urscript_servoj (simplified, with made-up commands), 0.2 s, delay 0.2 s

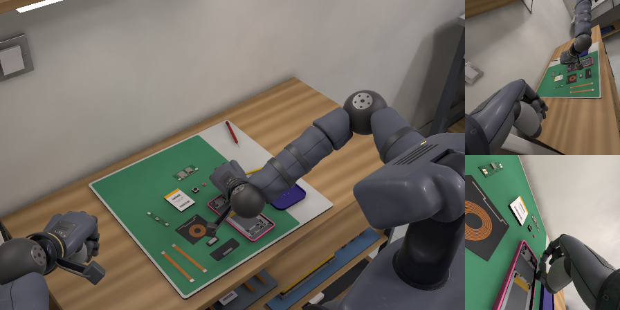R joints 98 12 -118 100 38 -93 84, 595 -81 824, 28 -54 -80, 96 11 26, 0, tips 18 39 105, 19 52 107, 7 43 68, -10 41 61, -21 40 55. L joints 83 86 -65 107 123 -61 -33, 478 330 1000, 17 -23 -96, -59 75 -29, 0, tips 21 -44 80, 17 -48 125, 6 -44 74, -10 -40 66, -22 -39 60. Torso joints 559. Base. Camera -167 533 1796, 59 -47 -66, -61 -79 2
right: servoj([1.7181, 0.2065, -2.0510, 1.7400, 0.6695, -1.6165, 1.4692])
right: rq_move(255)
right: set_thumb([0.018, 0.039, 0.105])
right: set_index([0.019, 0.052, 0.107])
right: set_middle([0.007, 0.043, 0.068])
right: set_ring([-0.010, 0.041, 0.061])
right: set_little([-0.021, 0.040, 0.055])
left: servoj([1.4554, 1.5001, -1.1423, 1.8674, 2.1430, -1.0603, -0.5796])
left: rq_move(255)
left: set_thumb([0.021, -0.044, 0.080])
left: set_index([0.017, -0.048, 0.125])
left: set_middle([0.006, -0.044, 0.074])
left: set_ring([-0.010, -0.040, 0.066])
left: set_little([-0.022, -0.039, 0.060])
set_torso([0.559])
set_base([0.000, 0.000, 0.0000])

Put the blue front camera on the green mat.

right: servoj([1.7351, 0.2352, -2.0605, 1.7690, 0.6604, -1.5475, 1.3957])
right: rq_move(254)
right: set_thumb([0.018, 0.037, 0.107])
right: set_index([0.019, 0.057, 0.108])
right: set_middle([0.007, 0.043, 0.070])
right: set_ring([-0.010, 0.039, 0.064])
right: set_little([-0.021, 0.039, 0.059])
left: set_index([0.017, -0.049, 0.125])
left: set_middle([0.006, -0.043, 0.074])
set_base([0.000, 0.000, -0.0002])
